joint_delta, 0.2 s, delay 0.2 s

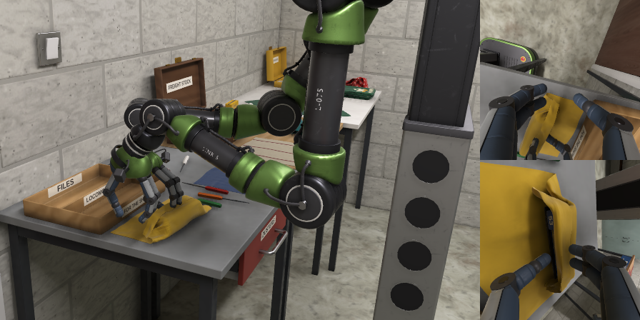R joints -27 25 69 0 -94 -144, 472 39 851, -64 9 -77, -76 12 64, 27, tips 0 -22 144, 12 22 146, -12 22 146. L joints -6 -7 119 -11 -73 -165, 472 204 897, 0 0 -100, 98 18 0, 40, tips 0 29 146, 12 -28 147, -12 -28 147. Torso joints 663. Base. Camera -102 1063 1381, 34 -88 -33, -93 -37 5

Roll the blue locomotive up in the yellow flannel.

R498496501500504502493t500505499i500494499m500495499 L500500500500500500501t500500500i500500500m500500500 B500500500
